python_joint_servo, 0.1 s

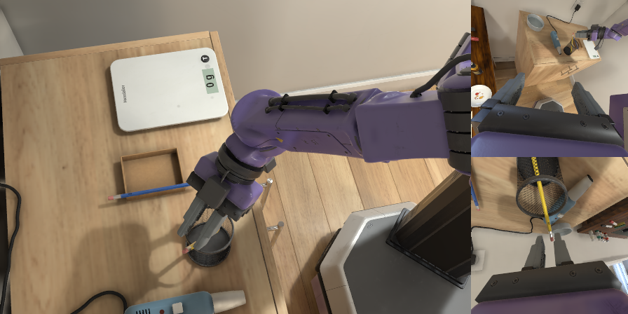R joints 136 -4 -50 134 142 -68 -116, 414 -479 157, 70 -8 -71, 11 99 0, 22. L joints 149 33 33 109 21 -46 135, 480 36 321, 6 -77 -64, -90 -31 30, 94. Torso joints 752. Camera 612 -340 952, -39 -18 -90, -54 84 7
right.servo_j([2.376, -0.070, -0.873, 2.342, 2.475, -1.195, -2.025])
right.gripper.move(0.022)
left.servo_j([2.603, 0.575, 0.578, 1.911, 0.368, -0.809, 2.351])
left.gripper.move(0.094)
torso.move(0.752)

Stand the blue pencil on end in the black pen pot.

right.servo_j([2.376, -0.071, -0.872, 2.343, 2.475, -1.194, -2.023])
